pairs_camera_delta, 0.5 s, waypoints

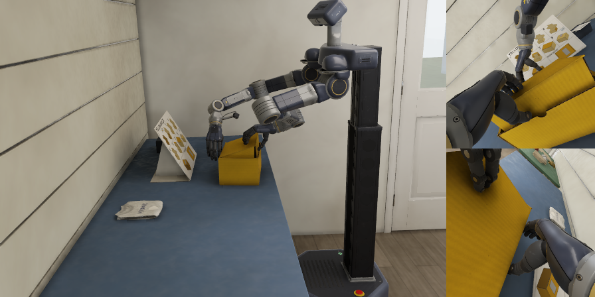R -18 29 2074, 8 96 28, -11 29 -95, 84, tips 15 -3 125, 21 96 125, 4 96 126, -13 97 121, -28 97 106. L 136 -19 2016, -45 84 31, 88 46 3, 56, tips 14 -9 125, 21 -80 125, 4 -80 125, -13 -77 122, -28 -75 109. Base. Camera 728, -4 -96 -29

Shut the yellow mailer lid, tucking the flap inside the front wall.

R: position x=+0 y=+0 z=+0 rotation rx=+0.1 ry=-0.2 rz=+0.0 grip=+1 thumb thumb_x=+0 thumb_y=+0 thumb_z=+0 index index_x=+1 index_y=+0 index_z=+0 middle middle_x=+0 middle_y=+0 middle_z=+0 ring ring_x=+0 ring_y=+0 ring_z=+0 little little_x=+0 little_y=+0 little_z=+0 | L: position x=+6 y=-1 z=-2 rotation rx=-1.2 ry=+2.6 rz=-8.4 grip=+11 thumb thumb_x=+0 thumb_y=+4 thumb_z=+0 index index_x=+0 index_y=-9 index_z=+0 middle middle_x=+1 middle_y=-9 middle_z=+1 ring ring_x=+0 ring_y=-11 ring_z=+0 little little_x=+1 little_y=-14 little_z=+0
